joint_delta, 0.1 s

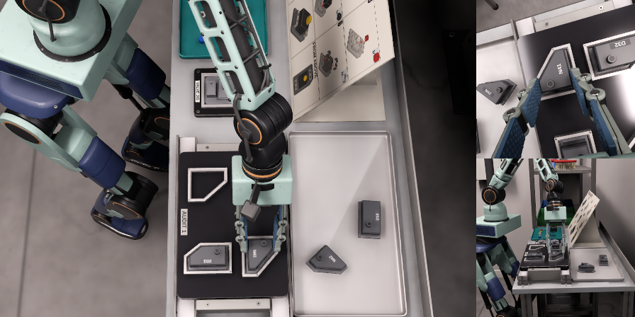R joints -10 33 -36 110 -1 26 51, 510 -253 101, 16 -39 -91, -93 -37 0, 44. Torso joints 374. Camera 571 -528 1229, -13 34 -93, 94 35 0

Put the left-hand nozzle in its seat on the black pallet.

R500500500500500500500512
